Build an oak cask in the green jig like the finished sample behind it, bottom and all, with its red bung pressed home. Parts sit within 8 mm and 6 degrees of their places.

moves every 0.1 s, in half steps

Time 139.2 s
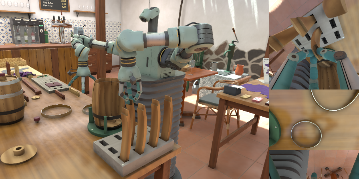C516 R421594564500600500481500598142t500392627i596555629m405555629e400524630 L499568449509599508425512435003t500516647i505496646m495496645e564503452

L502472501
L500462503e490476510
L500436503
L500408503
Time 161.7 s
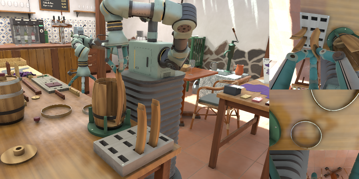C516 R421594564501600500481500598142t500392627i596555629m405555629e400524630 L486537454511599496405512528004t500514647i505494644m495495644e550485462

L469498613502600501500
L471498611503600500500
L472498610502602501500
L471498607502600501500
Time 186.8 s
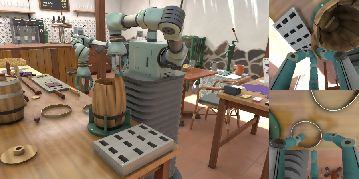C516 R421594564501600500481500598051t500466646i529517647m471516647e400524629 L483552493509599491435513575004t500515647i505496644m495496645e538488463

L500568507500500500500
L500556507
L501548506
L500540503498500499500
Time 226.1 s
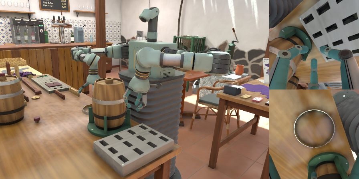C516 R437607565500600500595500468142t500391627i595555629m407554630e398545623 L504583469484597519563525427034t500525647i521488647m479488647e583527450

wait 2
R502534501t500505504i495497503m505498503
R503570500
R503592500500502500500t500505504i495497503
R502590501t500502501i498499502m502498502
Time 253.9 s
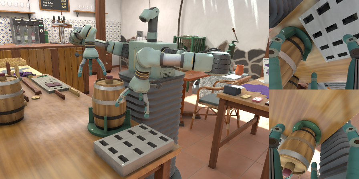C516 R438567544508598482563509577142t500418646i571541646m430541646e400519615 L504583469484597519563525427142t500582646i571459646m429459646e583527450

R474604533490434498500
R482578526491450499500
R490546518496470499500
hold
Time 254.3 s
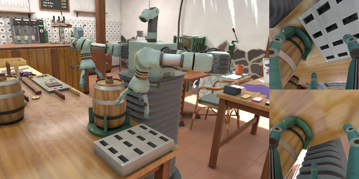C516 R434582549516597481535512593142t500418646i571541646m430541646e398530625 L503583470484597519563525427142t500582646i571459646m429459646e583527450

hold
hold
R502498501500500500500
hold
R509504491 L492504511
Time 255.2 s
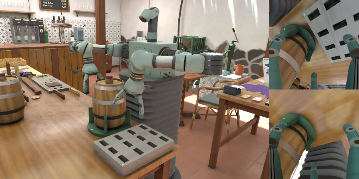C516 R441587541517597482534512593142t500418646i571541646m430541646e398533616 L497587477484597519563525427142t500582646i571459646m429459646e576528448

R550526447 L454526558
R545518453 L460516553
R540508460 L465508546499500502500
R534502465 L471502538
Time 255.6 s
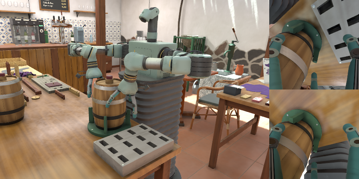C516 R448591533516597482534512593142t500418646i571541646m430541646e399536603 L490590485484597518564524427142t500582646i571459646m429459646e565529447

R527498472 L475500532
R519498479 L481498523
R515496486 L486496520
R511496491 L492492514
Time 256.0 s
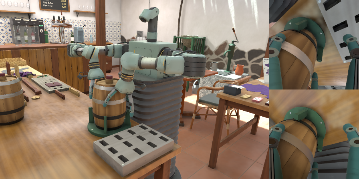C516 R451591529516597482534512593142t500418646i571541646m431543646e401536597 L487590488484597518564524427142t500582646i572461646m428461646e559529447

Rm498498500 L496486509
R507494497 L498482506i498496500m502496500
Rm496496500 L499478504t500500501e493482503
L499480504m502495500
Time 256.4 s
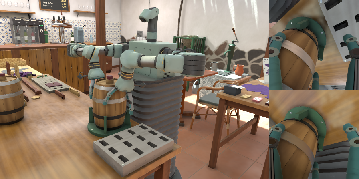C516 R451590529517597482534512593142t500418646i571541646m432544646e401536596 L487589489484597518564524427142t500582646i573462646m427463647e559528447

Rt500500501 Li497495501m502494500
Rm495495500 Li496494501
Rm495494500 L498494503m503493500
Rm494494500 Li495493500
Rm494493499 Li495493500m504492500
Rm494493499 Li494492500
Rm493492499 Li494492500m504491499
R504500498m493492499 Li493491500m505490499
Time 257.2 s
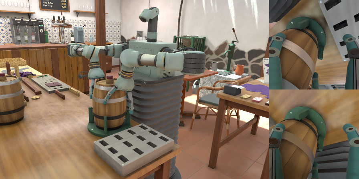C516 R451590529517597481534512593142t500418647i571541646m431544647e401535596 L487587489484597518564524427142t500582647i573461647m427462647e559527447

R504502498m493491499
R504504498t500501500m493491499 Li493491500m506489499
Rm493490499 Li492491500
Rt500501500m493490499 Li492491500m507489500
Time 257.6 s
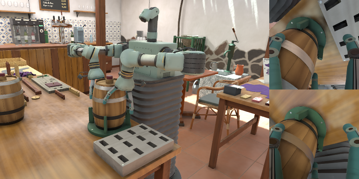C516 R451591529517597481534512593142t500417646i571541646m429543646e401536597 L487587489484597518564524427142t500582647i573460646m427460646e559527447

R506502499 L499496504i492491500
R504502501t500502500m493489499 Li492490500m508490500
R502500501 L500494503
R502500501 L502494501i491491501m509491501
R500500503m495489499 L502494501
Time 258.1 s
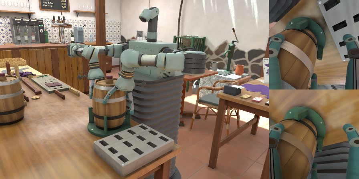C516 R451591529517597481533512594142t500417646i571541646m427542646e401536597 L487588488484597518564524427142t500582647i572458646m427457645e559527447

R500498503t500503501m495489500 L502494501m510493501
R499498504t500503502m496490500 L502494501m510494502
R497498505t500504502 L503494500i491495502m511496502
R495498507m498491501 L505494496
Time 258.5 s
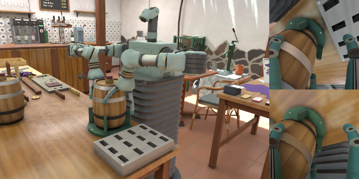C516 R451591530517597482533512594142t500417646i571541646m426540646e400536598 L487588488484597518564524427142t500582647i572456646m427455645e560527447

R492498511m499492501 L509494494i491497502m511498502
R483496520 L517496483m510499502
R473494532m501493501 L527496472501500498500i491499502m509499502
R462488544t500499499m503497501 L538494460m506502503
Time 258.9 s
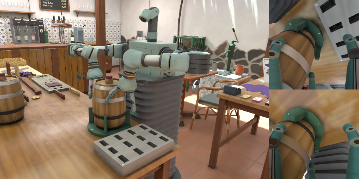C516 R448591533517597481533512594142t500420647i571541646m424533646e400536602 L490587485484597518564525427142t500582647i564452647m437453647e564527447

R456480555t500498499m504504501 L545488453i502505501m496505501
R449468562m503508500 L554482445i507506499m492506499
R447462565m502508500 L557478440i508506499m492504499
R452464561 L553478442m495502499
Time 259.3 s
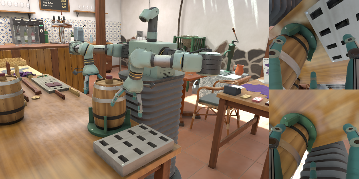C516 R440587542517597481534513593142t500419646i571541646m428539647e398533616 L498585476484597519564525427142t500582647i568458647m431459647e576527448

R460470550m501502500 L543482452
R474480533 L528488471
hold
hold
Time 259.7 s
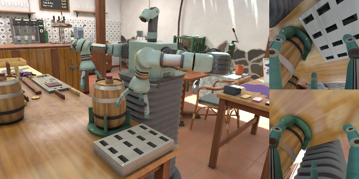C516 R435583548517597481534512593142t500418646i571541646m429541647e398531625 L504583469484597519564525427142t500582647i570459647m429459647e583528450

hold
L500498503499500502500
hold
hold
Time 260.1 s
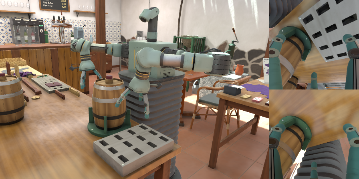C516 R434583549517597481534512593142t500418646i571541646m429541647e398531625 L504583469484597519564525427142t500582647i570459647m429459647e583528450

hold
hold
hold
hold
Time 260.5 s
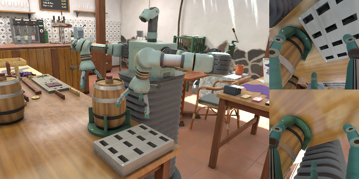C516 R434583549517597481534512593142t500418646i571541646m429541647e398531625 L504583469484597518564525427142t500582647i570459647m429459647e583528450

hold
hold
hold
hold
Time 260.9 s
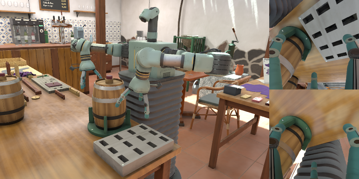C516 R434583549517597481534512593142t500418646i571541646m429541647e398531625 L504583469484597518564525427142t500582647i570459647m429459647e583528450

done
